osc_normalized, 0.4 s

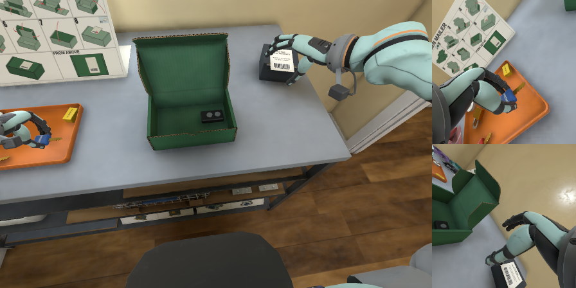R 515 -219 1011, 38 27 -89, 72 52 46, 70, tips 12 -2 105, 18 81 106, 3 80 106. L 476 384 877, 1 0 -100, -100 -1 -1, 25, tips 13 -17 105, 19 -54 106, 4 -54 105. Base. Head -8 50. Camera 159 -10 1304, 50 -9 -86, -14 -99 3

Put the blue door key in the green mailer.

[0.002, -0.003, -0.002, 0.000, 0.000, 0.000, -0.73, 0.000, 0.000, 0.000, 0.000, 0.000, 0.000, 0.000, 0.000, 0.000, -0.038, -0.652, 0.156, 0.000, 0.000, 0.000, 0.75, 0.000, 0.000, 0.000, 0.000, 0.000, 0.000, 0.000, 0.000, 0.000, 0.000, 0.000, 0.000, 0.000, 0.000]
